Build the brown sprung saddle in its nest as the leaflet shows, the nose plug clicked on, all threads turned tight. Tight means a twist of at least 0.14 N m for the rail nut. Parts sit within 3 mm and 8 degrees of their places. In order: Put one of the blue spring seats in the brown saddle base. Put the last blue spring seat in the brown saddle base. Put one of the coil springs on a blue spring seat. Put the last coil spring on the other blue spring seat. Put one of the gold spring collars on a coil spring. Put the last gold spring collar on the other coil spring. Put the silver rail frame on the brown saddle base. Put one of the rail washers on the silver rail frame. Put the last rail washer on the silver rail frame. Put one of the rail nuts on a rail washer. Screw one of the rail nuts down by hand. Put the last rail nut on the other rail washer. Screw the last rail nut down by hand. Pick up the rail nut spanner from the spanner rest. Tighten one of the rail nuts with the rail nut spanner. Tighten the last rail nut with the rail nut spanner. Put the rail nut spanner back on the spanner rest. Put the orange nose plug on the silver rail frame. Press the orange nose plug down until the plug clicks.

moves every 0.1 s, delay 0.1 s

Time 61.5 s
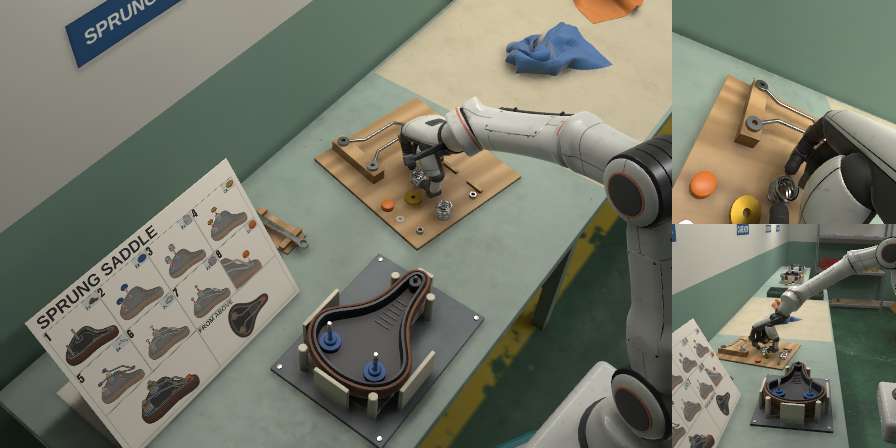C551 R545809535500600500464500593023t523535655i524598656m509562605r486557594l470556584e605694427

Rt501508500i500495500
Ri501495500
Rt500497500i501495500
Rt500496500i500499500
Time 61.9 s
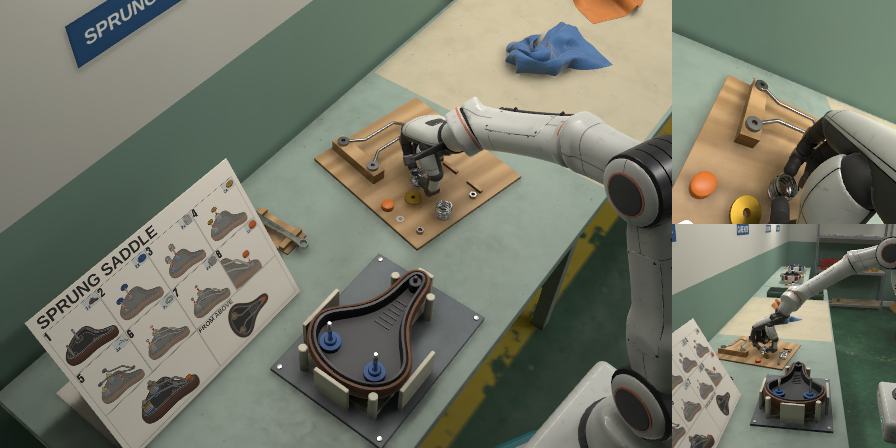C551 R545809535500600500464500593015t524541655i524593657m509562605r486557594l470556584e605694427

Rt500500499i500498499m500500498r500501498l500500499
Rt500505498i500495498m500499495r500500496l500500496
Ri501495498r500500496l501501496
Rt501504499m500500495r500500496l501501496
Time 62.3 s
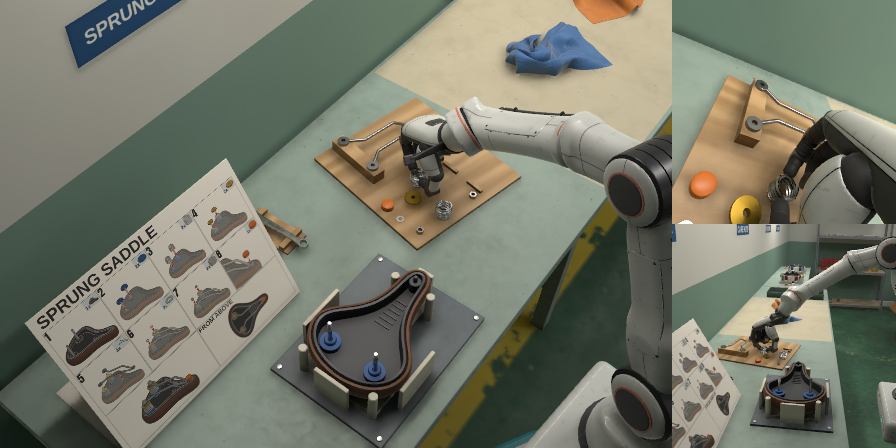C551 R545809535500600500464500593015t524540654i525591656m509561602r486557591l470556582e605694427

Rm500500495r500500496l501501497
Rr500501496l500501497
R500498499t500504499i500496499m500500496r500501496l500501497
R500492499m500500496r500501496l500501497
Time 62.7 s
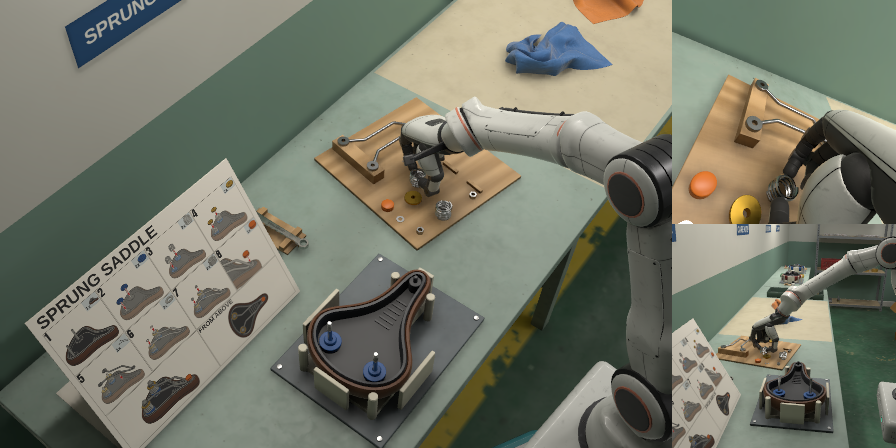C551 R545809535500600500464500593014t525541654i525591656m509561596r486558585l470558577e605694427

R501483499
R501472497t500505499m500501496r499501497l500501497
R499465492500499500500
R495464479500495500500m500501497r499502498l500501498
